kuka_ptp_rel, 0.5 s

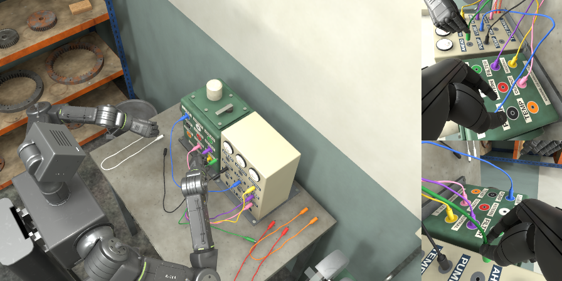R joints 42 34 -44 121 42 -62 -46, 531 -42 216, 78 1 -63, -2 100 0, 0, tips 14 34 104, 14 49 105, 5 38 54, -8 35 47, -18 35 43. L joints 19 65 -21 141 46 -58 -27, 459 208 222, 69 22 -69, -31 95 0, 9, tips 12 -24 104, 13 -55 105, 5 -36 62, -8 -34 56, -18 -33 50. Torso joints 791. Base. Camera 74 -689 1464, 35 47 -81, 80 -60 -1

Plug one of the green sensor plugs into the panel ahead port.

R: PTP_REL {A1 0.27, A2 0.99, A3 0.34, A4 -2.76, A5 2.41, A6 2.32, A7 -2.73}
R: GRIP(0.5)
